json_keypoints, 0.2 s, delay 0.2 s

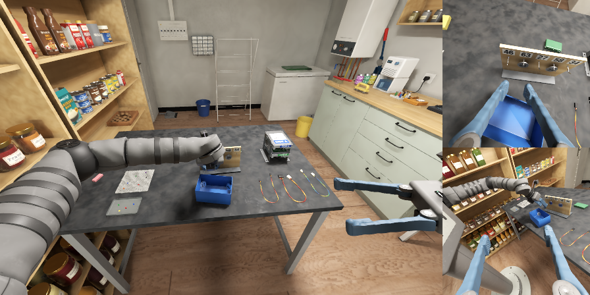R 370 -238 307, 22 91 -36, 95 -29 -15, 124. L 675 117 112, 58 11 -81, 21 -98 1, 36. Camera 108 9 623, 81 8 -58, 10 -99 0
{"right": {"points": [343.6, -347.4, 350.1, 301.8, -217.7, 318.3, 437.9, -259.2, 296.3]}, "left": {"points": [605.5, 103.3, 209.0, 681.1, 89.4, 112.7, 669.6, 143.9, 112.0]}}

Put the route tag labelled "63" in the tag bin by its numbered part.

{"right": {"points": [343.2, -347.4, 350.0, 301.6, -217.6, 318.4, 437.7, -259.1, 296.5]}, "left": {"points": [606.6, 88.8, 205.4, 680.1, 78.0, 107.1, 666.9, 132.1, 107.0]}}
